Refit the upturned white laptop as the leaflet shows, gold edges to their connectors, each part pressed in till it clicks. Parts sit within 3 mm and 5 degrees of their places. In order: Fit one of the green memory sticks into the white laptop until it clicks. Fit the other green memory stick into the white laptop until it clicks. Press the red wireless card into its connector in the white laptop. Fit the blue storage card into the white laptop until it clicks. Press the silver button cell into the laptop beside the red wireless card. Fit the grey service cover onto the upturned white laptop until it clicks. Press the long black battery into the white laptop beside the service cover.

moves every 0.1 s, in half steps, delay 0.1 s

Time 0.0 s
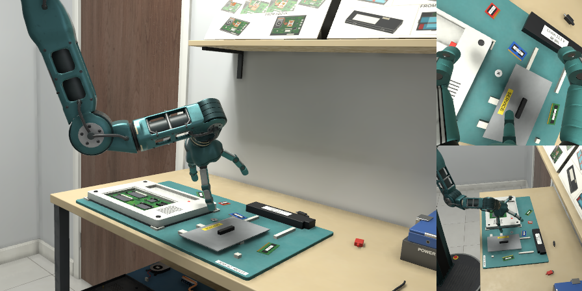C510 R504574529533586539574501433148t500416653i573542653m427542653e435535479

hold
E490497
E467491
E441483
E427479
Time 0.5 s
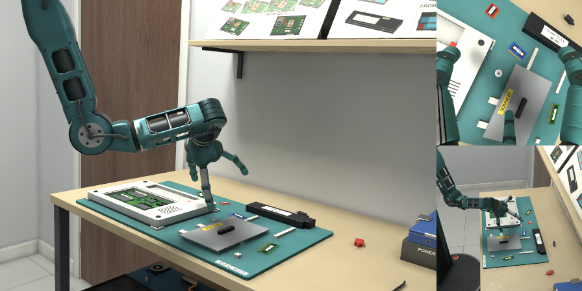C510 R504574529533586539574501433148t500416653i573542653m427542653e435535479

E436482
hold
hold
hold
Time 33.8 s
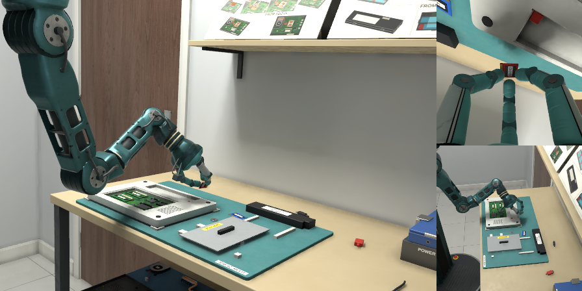C510 R494581566545575550431494572011t500482652i517510653m496502647e422566494

R374508468448404487500
R397518476439406511500
R425528485438414534500
R452536494442428543500
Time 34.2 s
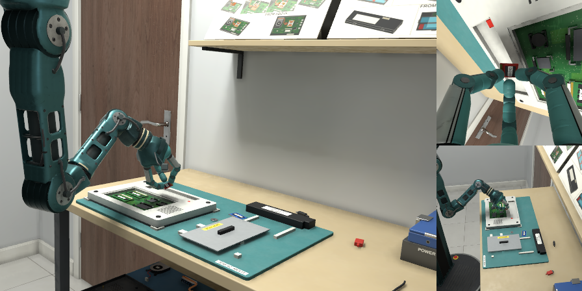C510 R463582557519586547402521502011t500482652i517510653m496502647e412569479

R477532500457454539500
R494524500474478528500
R499512498488492515500
hold
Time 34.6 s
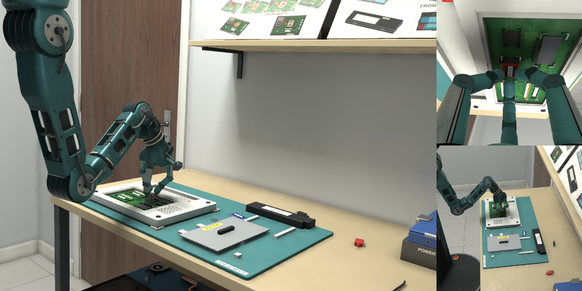C510 R456589556483597518407490465011t500482652i517510653m496502647e421566491

hold
hold
R500504502505500497500
R500508500507498496500
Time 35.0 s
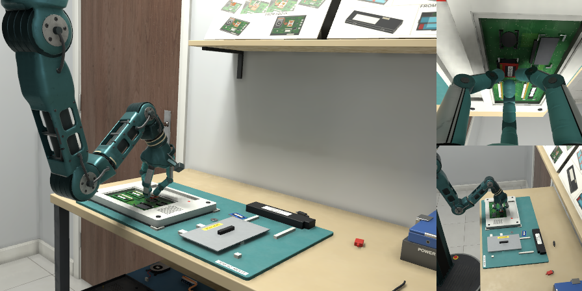C510 R456589556480597516407487464011t500482652i517510653m496502647e422566492

R499510498
R500508498
R500506500
Rt500509496i488493494
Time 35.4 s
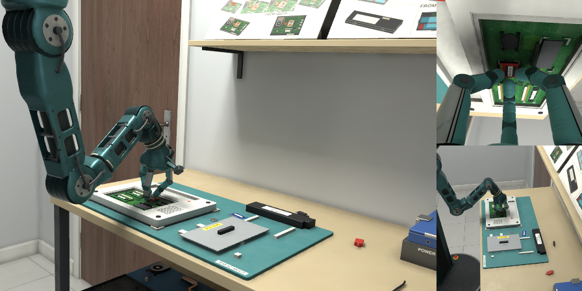C510 R455590555482596519408490463011t500482652i517510653m496502647e420567489

R500502502t500506498i491495496m496502502
R500502500t500500499i498499498m490506504
Rt500496500i502501500m485508505
R500500500t500495500i503502500
